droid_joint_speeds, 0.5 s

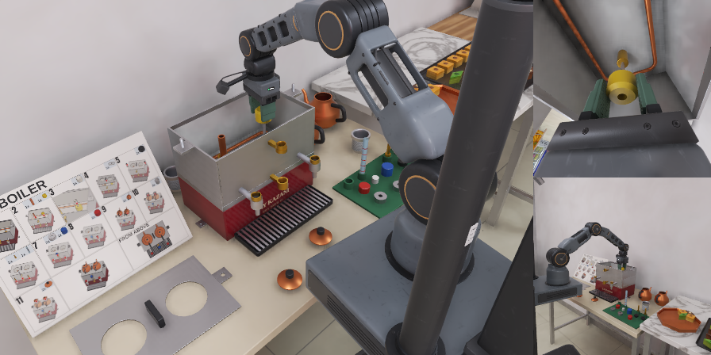R joints 0 46 73 0 61 -88, 620 -1 977, 0 0 -100, 100 -2 0, 42. Torso joints 544. Base. Camera -268 540 1604, 66 -40 -63, -55 -83 -5

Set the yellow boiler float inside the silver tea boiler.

[0.00, 0.13, 0.03, 0.00, -0.16, 0.00, 0.66, 0.000, 0.000, 0.000, 0.000]
